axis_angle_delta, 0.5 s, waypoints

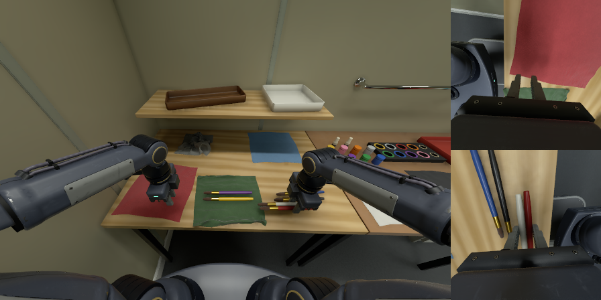R 318 -245 48, 0 0 -100, -100 0 0, 28. L 327 187 80, 0 0 -100, 100 0 0, 21. Base. Head 0 42. Camera 55 0 550, 74 0 -67, 0 -100 0

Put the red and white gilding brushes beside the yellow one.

right position: 0.9 16.4 -0.1; rotation: 1.00 0.06 0.04 0.3; gripper: 2.3
left position: 0.0 0.0 0.0
base: 0.0 0.0 0.0
head: 0.0 0.1
